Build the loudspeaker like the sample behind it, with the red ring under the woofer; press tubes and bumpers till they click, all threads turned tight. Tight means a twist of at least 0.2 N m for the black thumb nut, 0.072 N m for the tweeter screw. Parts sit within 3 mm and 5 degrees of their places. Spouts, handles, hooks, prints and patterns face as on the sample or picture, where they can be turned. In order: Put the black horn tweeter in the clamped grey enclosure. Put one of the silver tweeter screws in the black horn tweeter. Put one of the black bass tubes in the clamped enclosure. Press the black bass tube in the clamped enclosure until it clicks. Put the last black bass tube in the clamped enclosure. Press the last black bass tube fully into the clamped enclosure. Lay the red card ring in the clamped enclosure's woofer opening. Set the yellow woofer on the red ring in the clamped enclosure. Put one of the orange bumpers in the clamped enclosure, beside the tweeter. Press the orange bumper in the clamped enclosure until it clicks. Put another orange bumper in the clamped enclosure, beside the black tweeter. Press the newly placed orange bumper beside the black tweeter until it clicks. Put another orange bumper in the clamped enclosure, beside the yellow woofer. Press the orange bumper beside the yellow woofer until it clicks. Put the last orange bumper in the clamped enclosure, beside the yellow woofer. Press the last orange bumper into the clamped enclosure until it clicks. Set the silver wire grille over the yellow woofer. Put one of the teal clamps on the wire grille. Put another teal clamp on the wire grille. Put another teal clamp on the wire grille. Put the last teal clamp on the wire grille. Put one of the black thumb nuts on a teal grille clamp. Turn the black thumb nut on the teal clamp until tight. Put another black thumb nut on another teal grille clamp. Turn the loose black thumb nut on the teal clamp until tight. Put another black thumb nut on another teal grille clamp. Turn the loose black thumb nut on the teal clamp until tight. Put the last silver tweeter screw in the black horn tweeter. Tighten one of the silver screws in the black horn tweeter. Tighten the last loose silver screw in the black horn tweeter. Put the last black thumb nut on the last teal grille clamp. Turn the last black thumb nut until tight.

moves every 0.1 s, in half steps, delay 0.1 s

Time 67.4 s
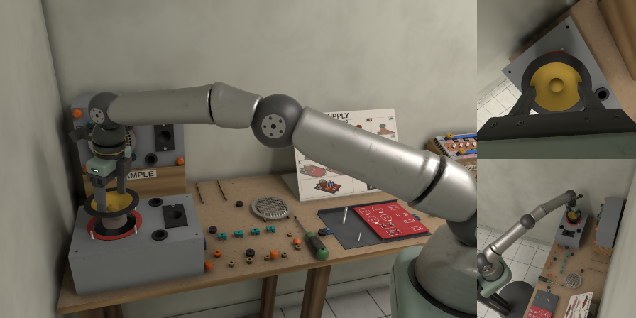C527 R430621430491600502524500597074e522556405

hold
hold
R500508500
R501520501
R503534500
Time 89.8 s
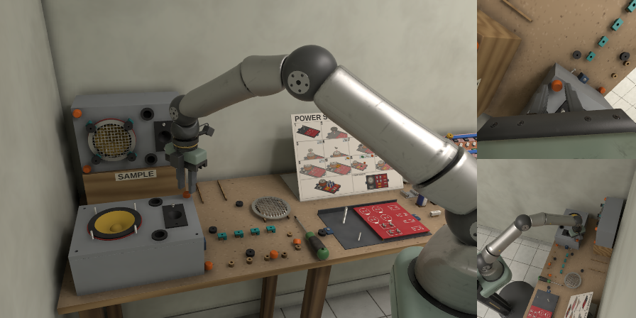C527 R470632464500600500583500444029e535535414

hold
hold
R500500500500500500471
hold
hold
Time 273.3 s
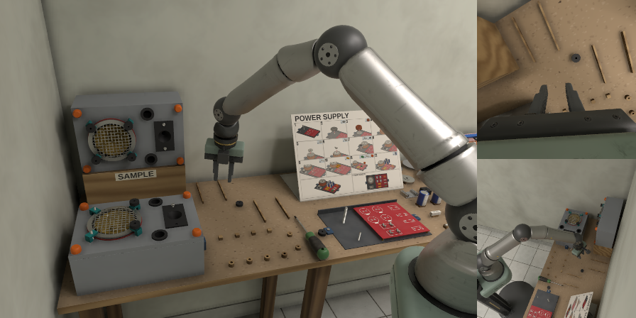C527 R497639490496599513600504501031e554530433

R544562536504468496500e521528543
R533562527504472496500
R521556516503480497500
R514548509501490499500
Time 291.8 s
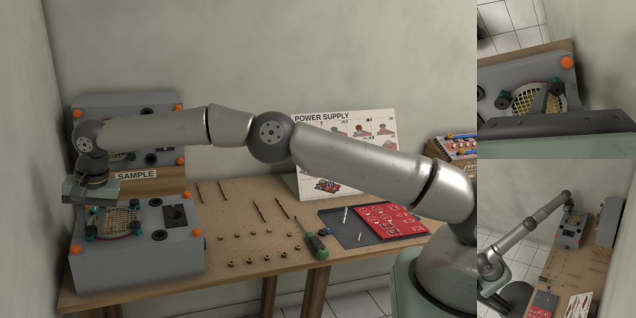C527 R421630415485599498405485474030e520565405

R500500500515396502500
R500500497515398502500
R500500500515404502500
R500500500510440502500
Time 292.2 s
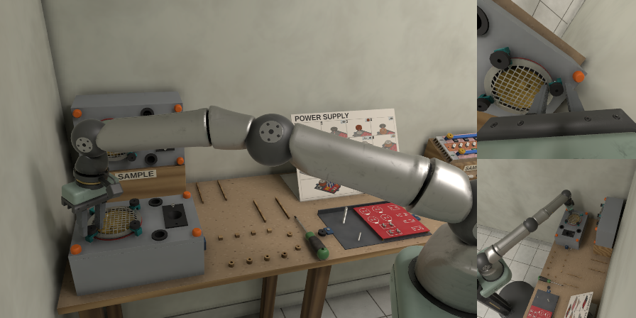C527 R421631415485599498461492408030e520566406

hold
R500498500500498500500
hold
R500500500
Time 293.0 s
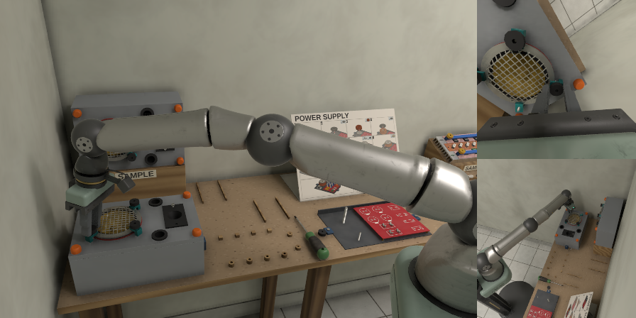C527 R421630415485599498478495403024e520566406

R500502500500508500500
R500502500494544500500
R500502500486584500500
R500500500482600498500
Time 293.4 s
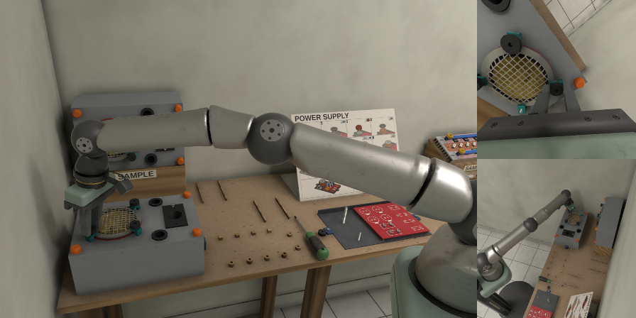C527 R421631415485599500463494407024e520565406

R500500500480604499500
R500500500482604501500
R500502500482604501500
R500502500482604501500
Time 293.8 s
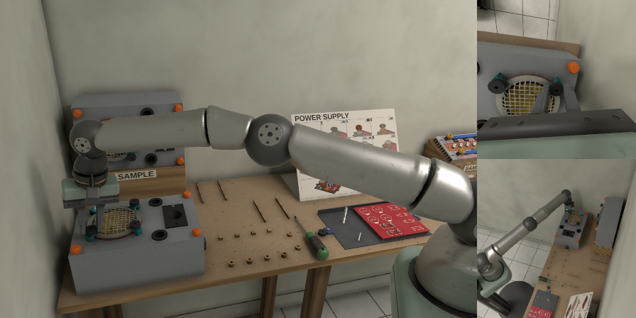C527 R421630415486599499405486471024e519565404

R500502500484604501500
R500502500484604501500
R500502500483602499500
R500502500482604498500e499506499
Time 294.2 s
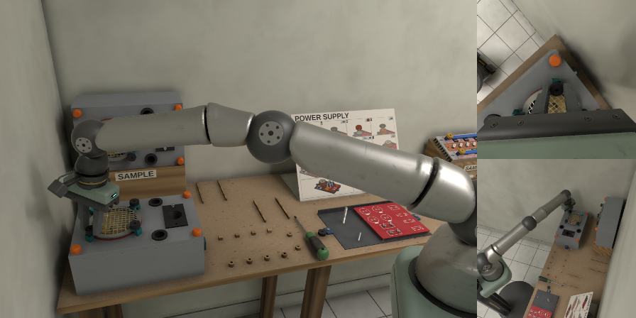C527 R421630415484599499414487550024e520563404

R500502500483604497500
R500502500483604497500
R500502500482604498500
R500502500482604498500
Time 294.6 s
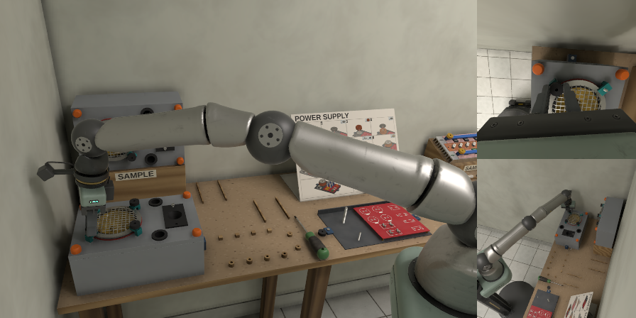C527 R421630415485599499467496594023e519563403

R500500500482604498500
R500500500483604499500
R500500500482602501500
R500500500482602501500
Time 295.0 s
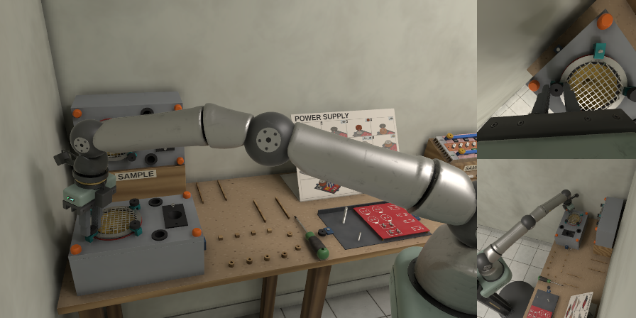C527 R421631415485599500553508584023e519563401

R500500500482604501500
R500500500482604501500
R500502500482604501500
R500502500483604499500
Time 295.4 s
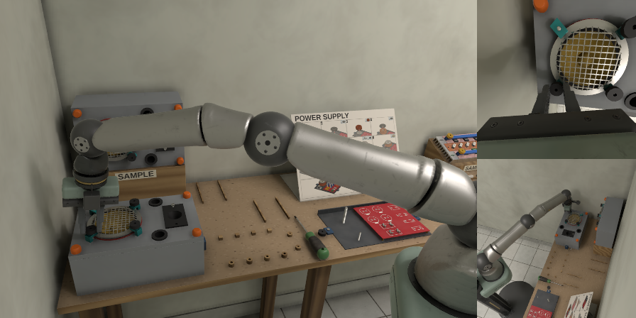C527 R421631415485599499597515519023e519562399

R500502500483604499500
R500502500485604498500e501498499
R500502500485604498500
R500502500483602499500
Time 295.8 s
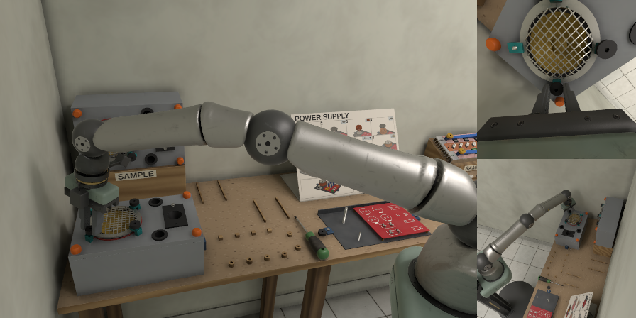C527 R421630415484599499580512441023e519561398

R500502500483602499500
R500502500483604497500
R500502500483598497510
R500500500490560498508
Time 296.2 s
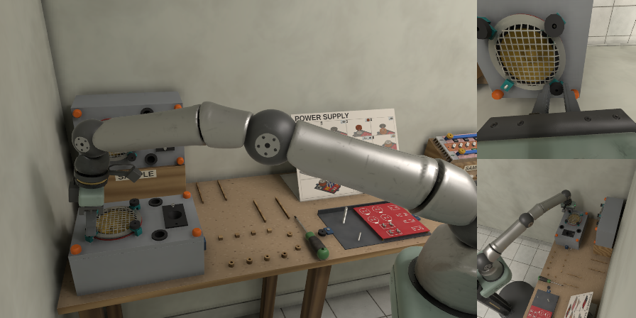C527 R421631415485599499514501401027e518562397

hold
R500500500499502501500
R500500500
hold
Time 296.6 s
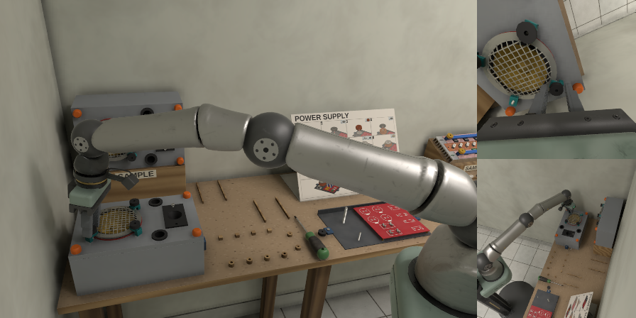C527 R421631415484599498497498400030e518561397

hold
hold
hold
R500500500508456500500
R500500500514410500500
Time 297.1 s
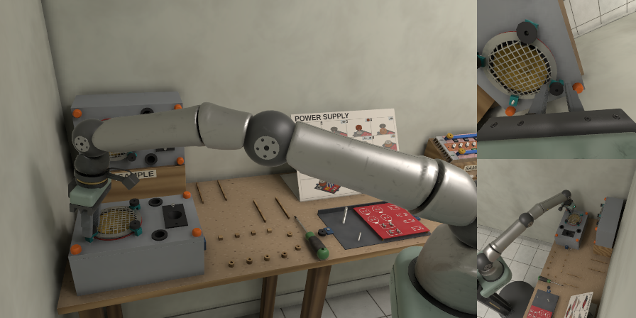C527 R421631415484599498502499400030e518561397

R500500500515396502500
R500502500515396502500
R500500500515398502500
R500500500517398501500
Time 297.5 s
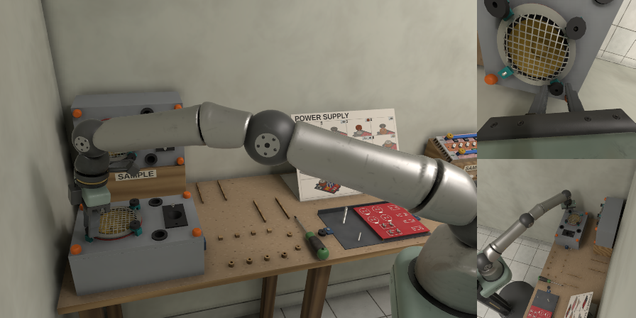C527 R421631415484599498566509425030e518561398

R500498500517396501500
R500500500515396502500
R499502501515396502500
R500500500515396502500
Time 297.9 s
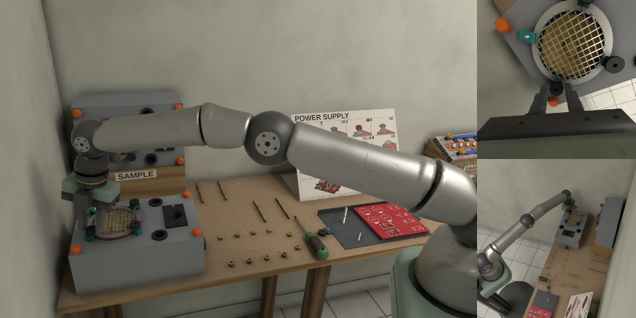C527 R421631415485599498599515496030e519562399

R500500500515396502500
R500498500515398502500e504502513
R500500500515398502500
R500500500515396502500
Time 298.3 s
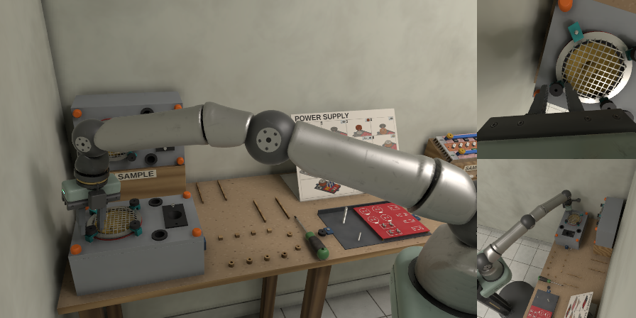C527 R421630415484599498563512577030e519563402

R500500500517396501500
R500500500518396502500
R501502499515396502500
R501500499515398502500
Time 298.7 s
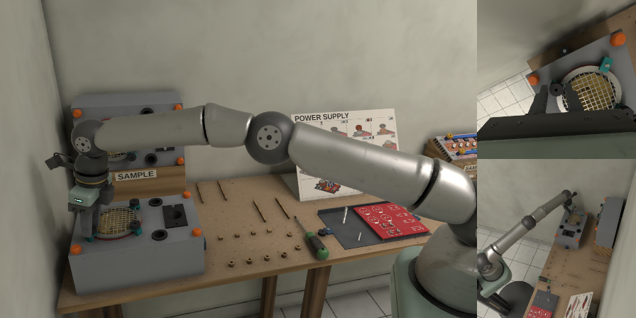C527 R421631415484599498488500599030e519563403

R500502500515398502500
R499500501515396502500
R499500501517396501500
R500500500518396502500
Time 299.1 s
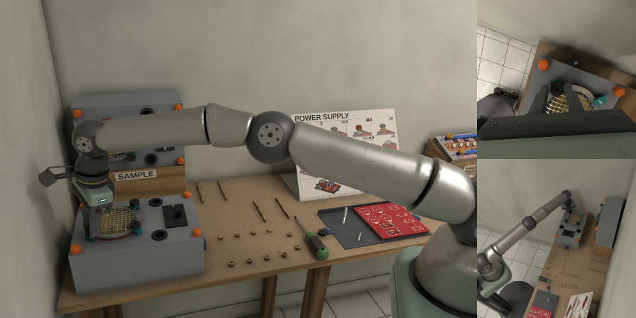C527 R421631415485599498421489560030e519565404

R501500499517396503500
R500498500515396502500
R500498500515398502500
R499502499515398502500
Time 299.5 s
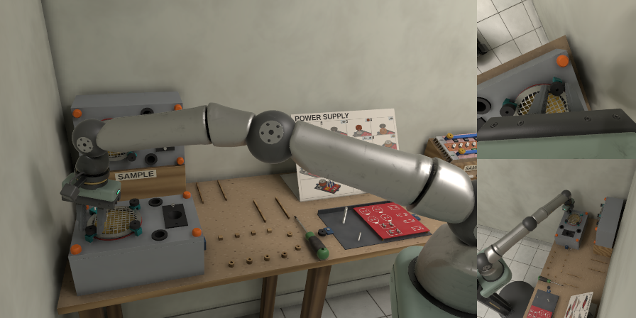C527 R421630415485599498403485483030e520564405

R500500503515396502500
R500500500517396501500e503510509
R500500500517396501500
R500500500515404502500
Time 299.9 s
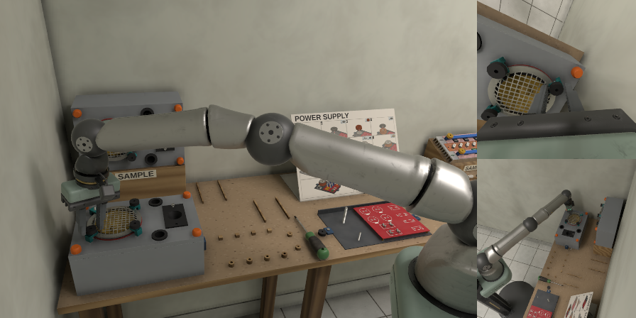C527 R421631415485599499445490417030e520566406

R499500499510440502500
R500500500
hold
hold
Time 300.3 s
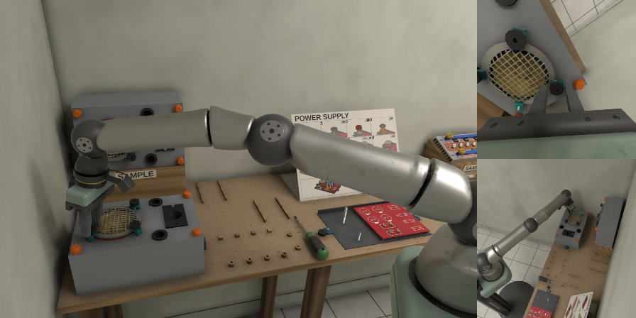C527 R421631415485599499479496402030e520566407

R500500500499500501470
R500500500
hold
hold
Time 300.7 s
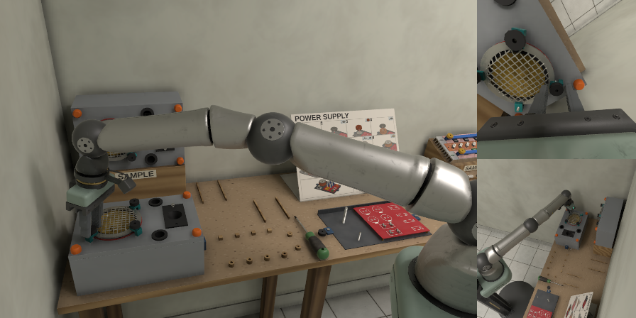C527 R421631415484599498479495402030e520565407

hold
hold
R500500500499508499500
R500500500493544498500
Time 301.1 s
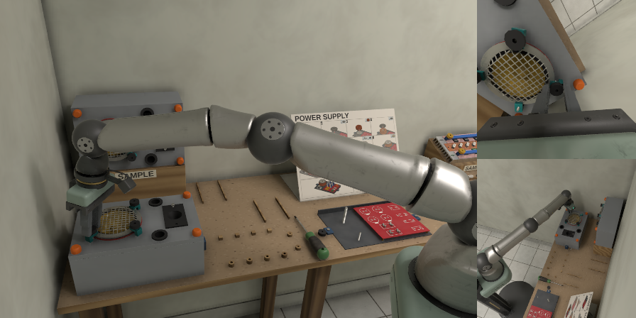C527 R421631415484599498478495403024e520566407

R500500500487584498500
R500500500483600499500
R500500500482604501500
R500500500482604501500
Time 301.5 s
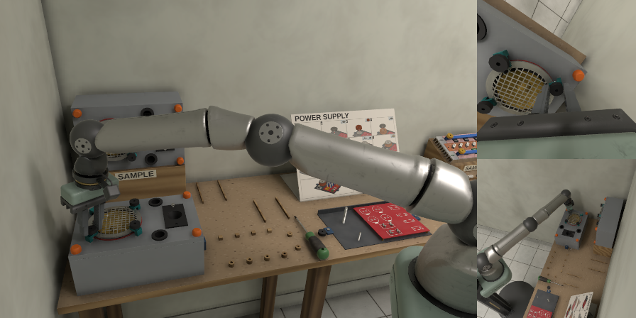C527 R421631415485599500432490428024e520565405

R500500500482604501500
R500500500482604501500
R500500500482604501500
R500500500483604499500
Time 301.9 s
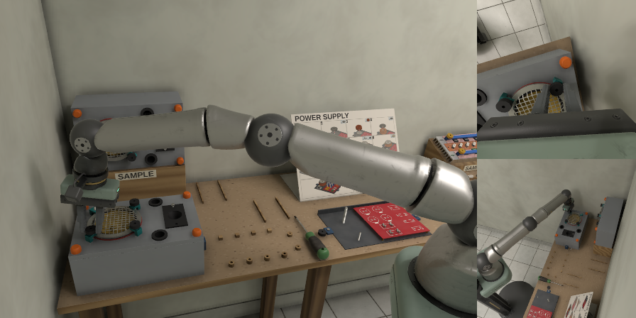C527 R421631415485599499402485511024e520564404

R500500500483604499500
R500500500485604498500
R500500500485604498500
R500502500485602498500
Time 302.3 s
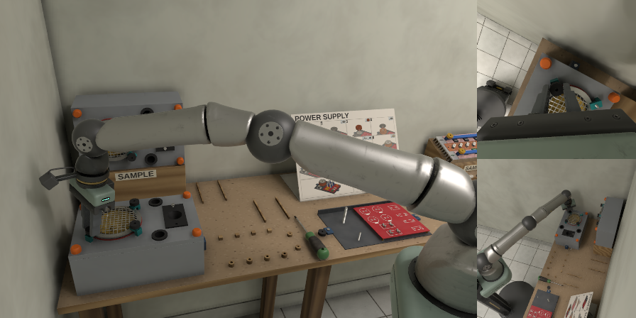C527 R421630415484599499440492580024e520563403

R500502500482602498500e501506501
R500502500482604498500
R500500500480604499500
R500500500480604499500
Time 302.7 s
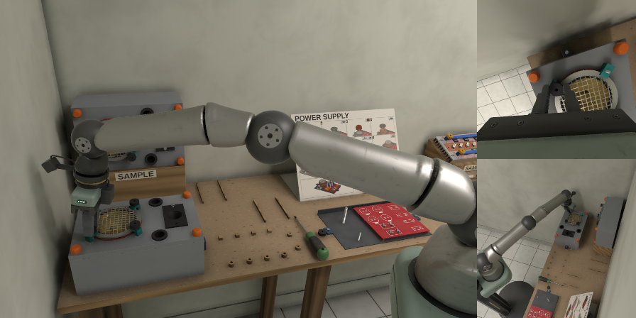C527 R421631415485599499515503599024e519563402

R500500500480604499500
R500500500482604501500
R500500500482604501500
R500500500482604501500
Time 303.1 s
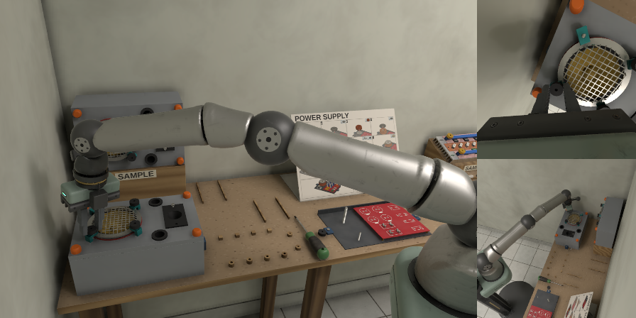C527 R421631415485599500581513557024e519562400

R500500500482604501500
R500500500482604501500
R500500500483604499500
R500500500485604498500
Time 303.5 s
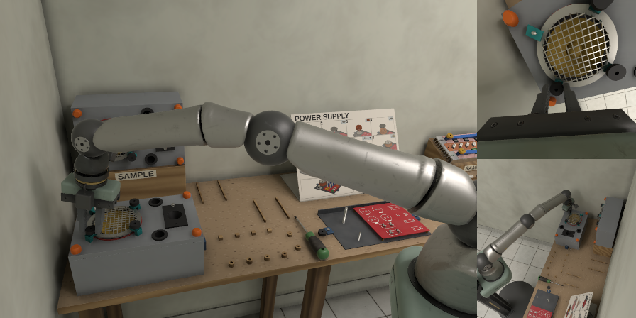C527 R421631415484599498597515479024e519562399

R500500500485604498500
R500502500483604499500
R500502500483602499500
R500502500483602497500
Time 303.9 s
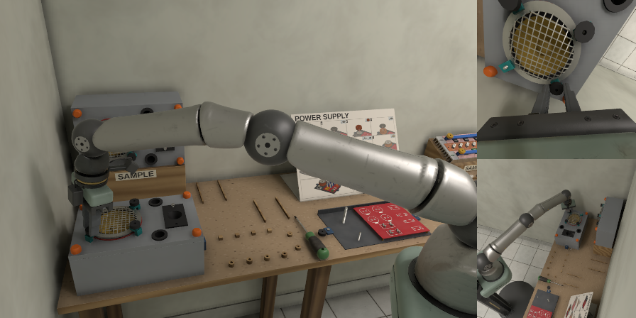C527 R421630415484599499551507414023e519560397

R500502500483596497510
R500502500489560500507
hold
hold
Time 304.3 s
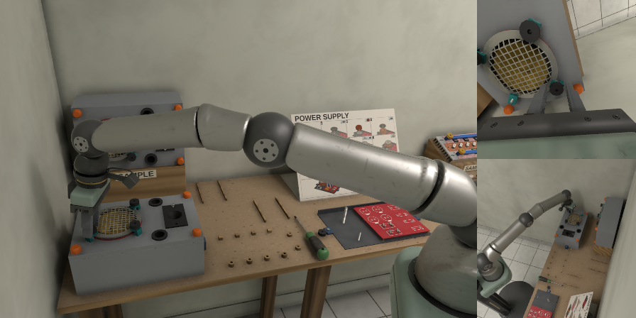C527 R421631415484599499498498400030e518561396

R500500500500500500500
hold
hold
R500500500506456500500
R500500500514410500500e504504516
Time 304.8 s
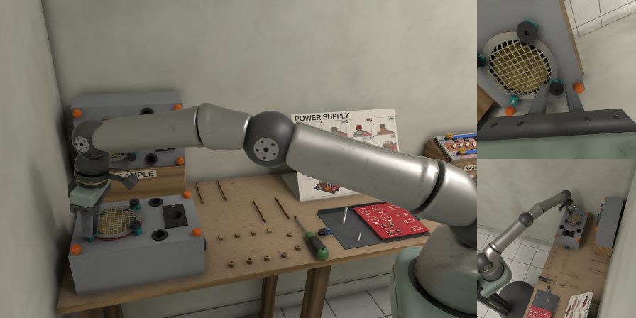C527 R421631415485599498512500401030e518561396

R500500500517398501500
R500498500515398502500
R500500500515396502500
R499500501515396502500
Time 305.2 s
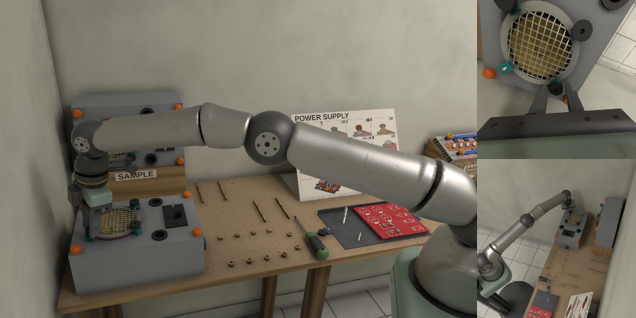C527 R421631415485599499579511440030e519562399

R499500499515396502500
R500500500515396502500
R501500501515396502500
R500500500515396502500
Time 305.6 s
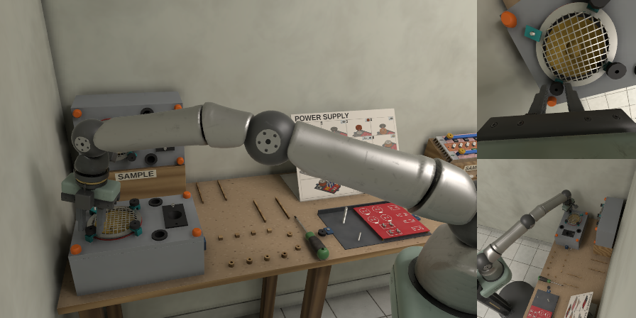C527 R421631415485599498597516516030e519562400

R500500500517396503500
R500500500517398503500
R500500500517398501500
R500500500517396501500
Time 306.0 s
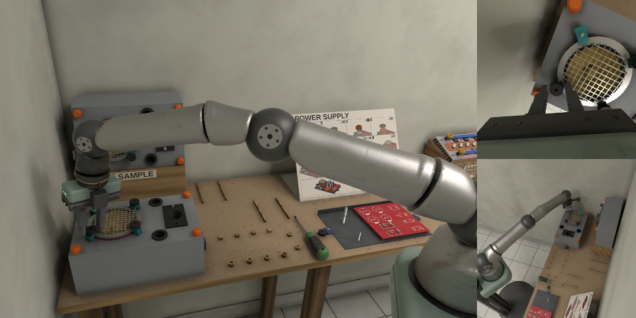C527 R421631415484599498555510583030e519562402

R500500500515396502500
R501500501515398502500
R500502500517396501500
R499500499517396501500
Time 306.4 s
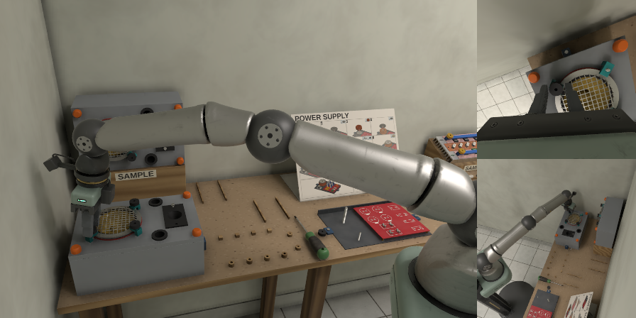C527 R421631415484599498488500599030e520563403

R499500499515396502500
R500500500515396502500
R501500501517398503500
R500500500517398503500
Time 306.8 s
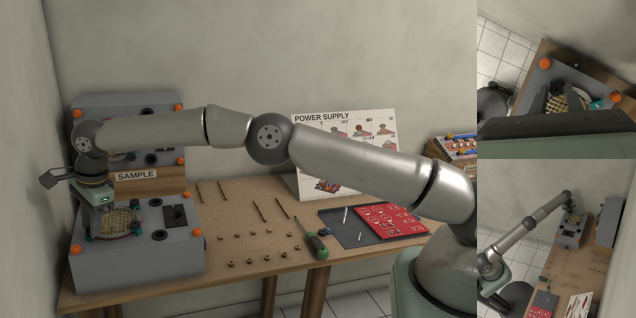C527 R421631415485599498421489560030e519564403

R500498500515396502500
R500500500517396501500
R500500500517396501500e503510509
R500500500515396502500
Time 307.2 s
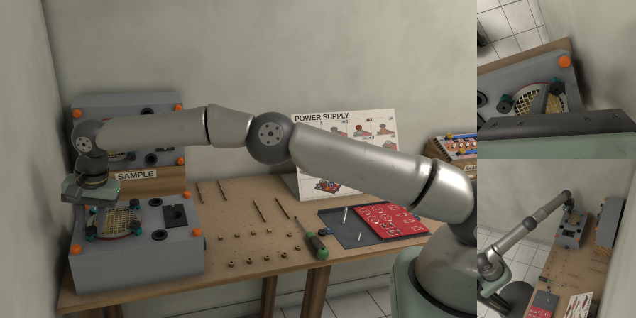C527 R421630415485599498405485473030e520565405

R500502500515398502500
R500500500517396503500
R499500499515396502500
R499500501515404502500
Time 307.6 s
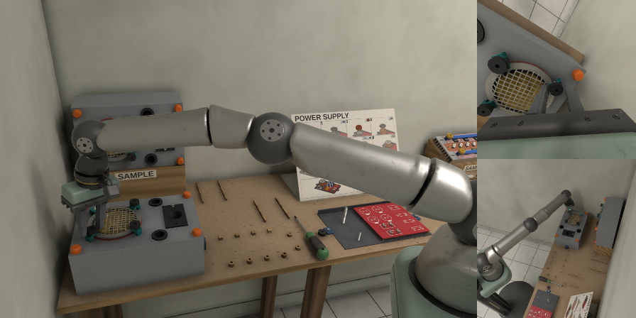C527 R421631415485599498454491412030e520566406

R499500499510440502500
hold
hold
hold
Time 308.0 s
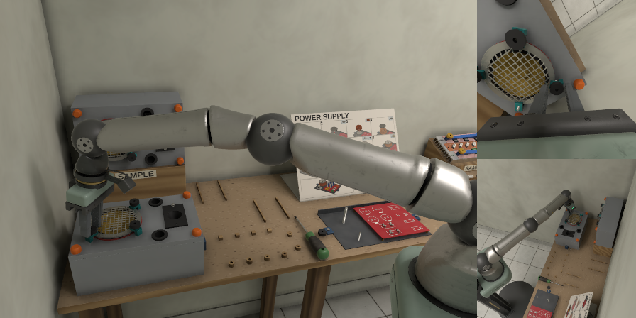C527 R421631415484599499479495402030e520566407

R500500500500500500469
hold
hold
hold
R500500500496526498500
